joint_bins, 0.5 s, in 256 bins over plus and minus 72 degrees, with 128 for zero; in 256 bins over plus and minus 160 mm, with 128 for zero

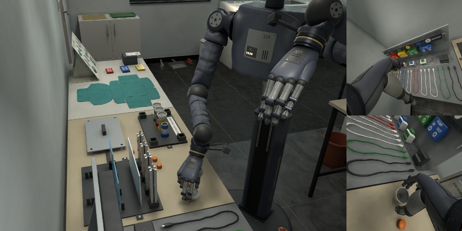R joints 23 2 -49 76 -2 -59 36, 530 37 837, 0 0 -100, 96 27 0, 61, tips 15 9 124, 24 84 126, 6 85 125, -10 41 66, -22 39 59. L joints 99 58 -72 92 75 -84 33, 599 330 1325, 0 0 -100, -100 0 0, 96, tips 15 12 123, 21 -106 124, 4 -106 125, -13 -107 122, -28 -104 102. Torso joints 850. Base. Camera 1202 595 1638, -63 -62 -48, -70 71 1

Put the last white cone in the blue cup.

128 128 128 128 128 128 128 109 128 137 127 128 121 128 128 121 127 128 128 128 128 128 128 128 128 128 128 128 128 128 255 128 128 128 128 128 128 128 128 128 128 128 128 128 128 128 128 128 128 128
